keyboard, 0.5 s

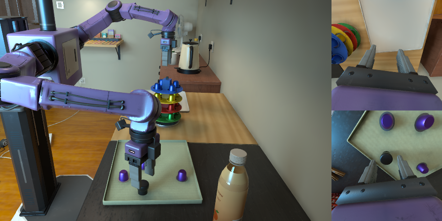R -48 431 553, 0 100 0, 50 0 87, 54. L 14 254 1257, 0 100 0, 28 0 96, 56. Base. Camera 490, 1 38 92, 100 -3 0

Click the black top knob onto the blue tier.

R> f18 s1
